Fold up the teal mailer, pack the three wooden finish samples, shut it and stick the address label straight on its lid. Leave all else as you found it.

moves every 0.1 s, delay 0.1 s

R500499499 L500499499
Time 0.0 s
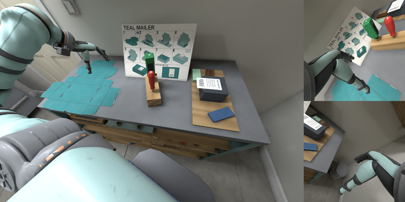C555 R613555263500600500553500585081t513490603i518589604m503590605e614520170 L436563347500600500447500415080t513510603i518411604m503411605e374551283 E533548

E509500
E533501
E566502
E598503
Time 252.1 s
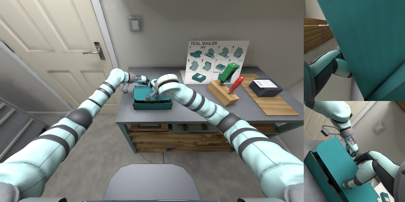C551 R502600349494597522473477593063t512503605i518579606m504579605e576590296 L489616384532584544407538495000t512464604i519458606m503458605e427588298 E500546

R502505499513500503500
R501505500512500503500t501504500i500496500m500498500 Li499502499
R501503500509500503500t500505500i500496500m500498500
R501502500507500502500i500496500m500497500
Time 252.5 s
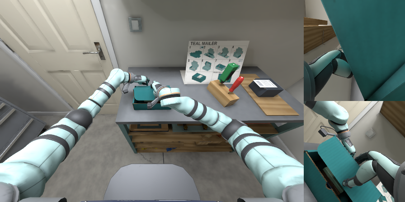C551 R502602350489592539474460588058t512506605i518576605m504577605e580595291 L489616384532584544407537495000t511464603i519458605m503458605e427588298 E500546

R501502501506500502500t501505500
R501502501506500502500t501505500i500496500m500497500
R501502501506500502500i500496500
R501502501506500502500t500505499i500495500m500497500
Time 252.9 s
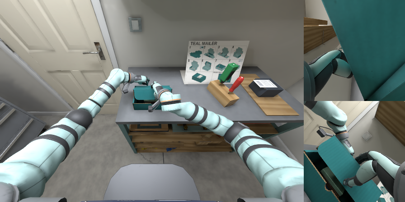C551 R503603351486587547475451584053t512508605i518574605m504573605e582597289 L489616384532584544407537495000t511464603i519458605m503458605e428588298 E500546

R501501501506500502500t500506499
R501501501506500501500i499494500m500497500
R501501501504500501500t501507500i499494500m500497500
Ri499493500m500497500
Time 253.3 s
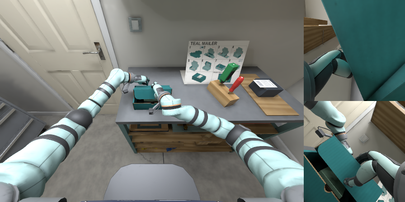C551 R503603351484583554476444579049t512510604i518573605m504571605e584598287 L489616384532584544407537495000t511464603i518458605m503458605e428588298 E500546

Ri500494500
hold
hold
Li500501500
hold
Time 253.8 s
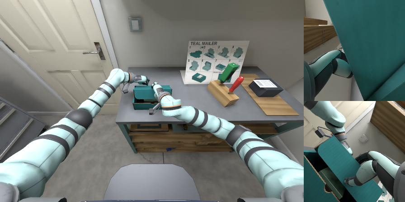C551 R503603351484583554477444579048t512511605i518572605m504570605e584598286 L489616384532584544407537495000t511464603i519458605m503458605e428588298 E500546

hold
Li500502499
hold
hold
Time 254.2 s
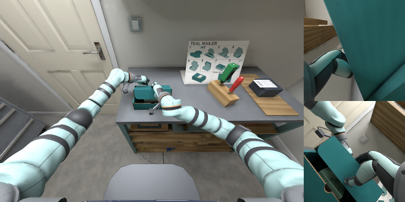C551 R503603351484583554477444579048t512511605i518572605m504570605e584598286 L489616384532584544407537495000t511464603i519458605m503458605e428588298 E500546

hold
R501503498501501500500
R501507496503500500500
R501509496503500501500
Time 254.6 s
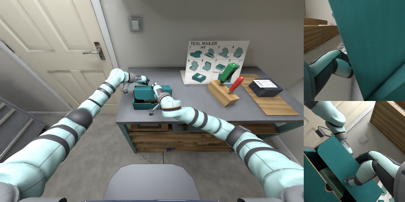C551 R503604351484582555477443579047t513511605i518572605m504570605e584599286 L489616384532584544407537495000t511464603i519458605m503458605e428588298 E500546

R502510496502500501500
R501509496500500500500
R501507497497501499500
R501507498495501498500
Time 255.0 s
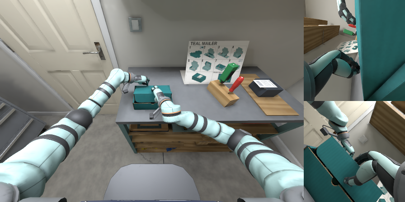C551 R503608349483581557477441577047t513511605i518571605m504570605e585601283 L489616384532584544407537495000t511464603i519458605m503458605e428588298 E500546

R501506498495500498500
R501503499497500499500t498505500i499495500m500497500
Ri499495500
Rt499504499i499494499m500496499
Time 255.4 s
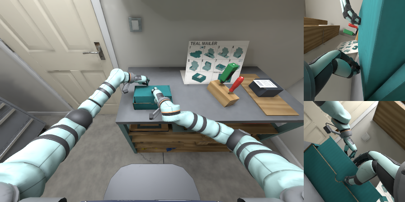C551 R503610348485584552476445580042t513514605i518569605m504569605e585602283 L489616384532584544407538495000t511464603i519458605m503458605e428588298 E500546

Ri500495500
R502501500498500499500i500496500m500497500e501496504
R501500499491500497500t500501500i500499500m500500501e497493509
R500499499483501495500t500499501i500501500m500501501 Li499502499
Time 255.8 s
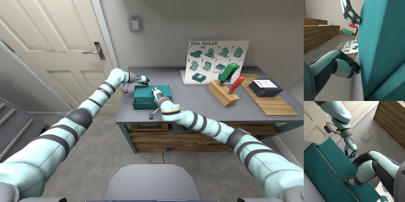C551 R503610348486586550475448582040t513515604i518568605m504568605e585601284 L489616384532584544407538495000t511464603i519458605m503458605e428588298 E500546

R499499499480501494500t500499501m500501500
R498499498479500494500e486488516
R498499497479500494500
R498498497480500495500t500499500m500499500
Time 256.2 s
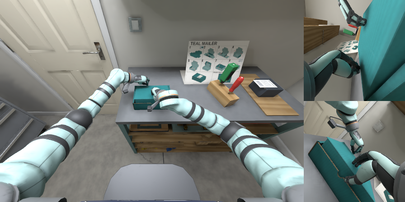C551 R503611347494597523473477593043t513514605i518569605m504570605e580597289 L489616384532584544407537495000t511464603i519458605m503458605e428589298 E500546

R499500498484500496500
R499502498487500496500
R500504498490500497500
R500504498492499498500m500498500
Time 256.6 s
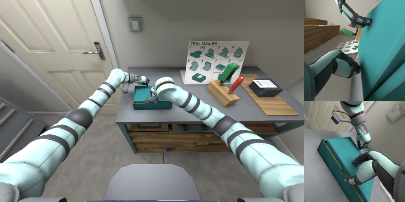C551 R503612346500600500472500596044t513513605i518569605m503570605e574594294 L489616384532584544407537495000t511464603i519458605m503458605e428589298 E500546

R500504499493500498500
R500503500494500498500
R500503500494500498500
R500503499495500498500
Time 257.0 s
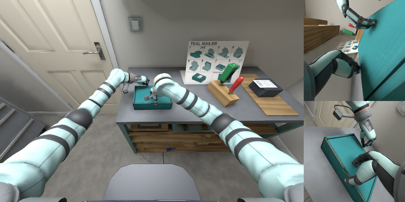C551 R503614346503599490472511595043t513513605i518569605m503569605e571592296 L489616384532584544407537495000t511464603i519458605m503458605e428589298 E500546

R500501499497500499500
R501500499m500499500
Ri500499500 Li500502500
hold
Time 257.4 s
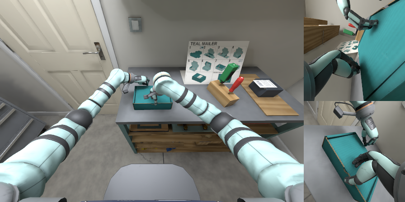C551 R503615346504599486472515595043t513513605i518570605m504568605e570591297 L489616384532584544407537495000t511464603i519458605m503458605e428589298 E500546

R502499499 L498497498
R509489499 L491487494
R516478499 L482477489
R518472499t500498500i500499500 L478472487
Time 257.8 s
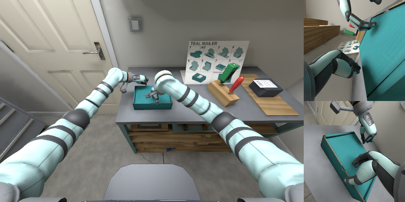C551 R505612345504599486472515595043t513513605i518569605m504568605e571591297 L486613382531584544407537495000t511464603i519458606m503458605e425589297 E500546

R519472499i500499500 L477472486
R519472499i500499500 L478472487
R518473500 L480473488i499502499
R511484500 L488484492
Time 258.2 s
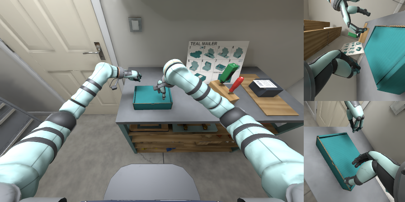C551 R513600346504599486472515595044t513511605i518568605m504568605e578585299 L477601377531584545407537495000t511464603i519458605m503458605e413587294 E500546

R504494499 L496494497
hold
hold
hold
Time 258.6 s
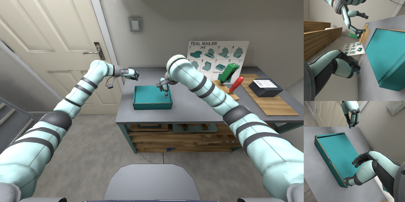C551 R515598346505599486472515595044t513511605i518568605m504568605e580582299 L474599376531584544407537495000t511464603i518458605m503458605e410586293 E500546

hold
hold
R501498499
hold
hold
Lt500498499
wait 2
L499498499 B500499500
L497498498 B500497500
L495498498 B500495500
